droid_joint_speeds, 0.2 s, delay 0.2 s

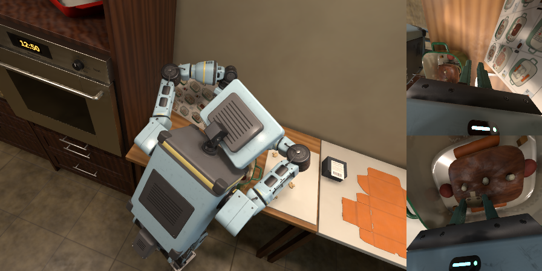R joints 142 12 -108 108 121 -77 65, 364 -18 969, -19 -9 -98, -35 94 -2, 36. L joints 147 40 -102 91 126 -110 -28, 457 236 1114, -31 5 -95, 94 16 -30, 15. Torso joints 401. Base. Camera -431 -294 2081, 54 34 -77, 67 -73 15

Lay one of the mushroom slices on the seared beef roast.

[0.00, -0.01, 0.00, 0.00, -0.01, 0.00, 0.00, 0.55, 0.00, 0.00, 0.00, -0.01, 0.00, 0.00, 0.00, 0.87, 0.000, 0.000, 0.000, 0.00]
